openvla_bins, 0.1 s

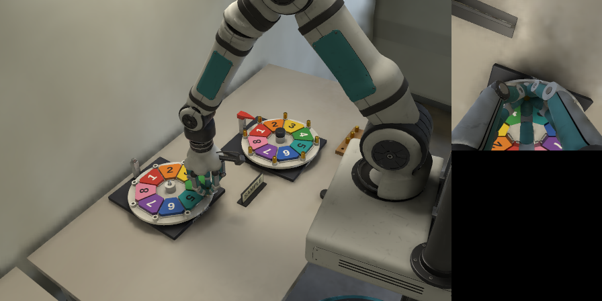R -49 103 1208, 7 77 64, -94 27 -22, 6, tips 0 -10 146, 10 -3 146, 6 9 145, -7 9 145, -10 -4 146. Base. Camera 912, -7 -77 -63

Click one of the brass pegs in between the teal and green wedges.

128 128 128 128 128 128 21 128 123 132 133 126 135 131 132 134 125 132 134 123 126 135 128 128 128
